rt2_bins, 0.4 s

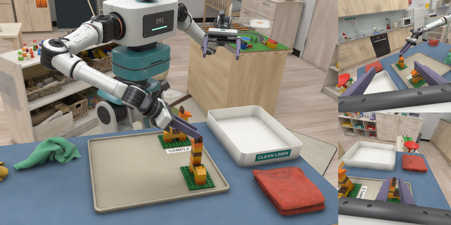R 562 -275 191, 48 65 -58, 80 -60 0, 26. L 417 97 349, 49 -80 -34, -85 -52 -1, 128. Base. Camera 1082 -1072 783, -55 69 -48, 77 64 4

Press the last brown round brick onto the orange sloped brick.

0 96 83 145 129 127 129 124 128 128 128 128 128 128 0 128 128 128
